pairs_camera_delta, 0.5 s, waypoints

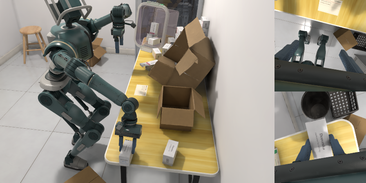R -45 261 1100, -7 96 26, -97 -13 18, 46. L -107 -267 1474, -1 83 55, -14 55 -83, 110. Camera 873, 1 -83 -55

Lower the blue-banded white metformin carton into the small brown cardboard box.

R: position x=-108 y=-110 z=-45 rotation rx=-0.5 ry=-16.3 rz=-9.3 grip=-2 | L: position x=+0 y=+0 z=+0
